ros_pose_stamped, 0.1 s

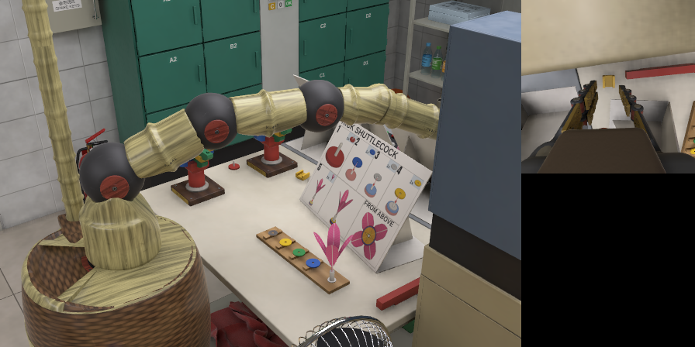R 847 -174 98, -1 0 -100, -100 -3 1, 45. Base. Camera -177 -1082 983, 40 79 -47, 88 -47 -3
pose: {position: {x: 0.8469, y: -0.1738, z: 0.0979}, orientation: {x: 0.719, y: -0.695, z: -0.003, w: 0.001}}
gripper: {position: 0.0452}
base: {forward: 0.0000, left: 0.0000, turn_left: 0.000}

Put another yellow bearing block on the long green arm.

pose: {position: {x: 0.8466, y: -0.1736, z: 0.0716}, orientation: {x: 0.714, y: -0.700, z: -0.003, w: -0.002}}
base: {forward: 0.0002, left: -0.0001, turn_left: 0.000}
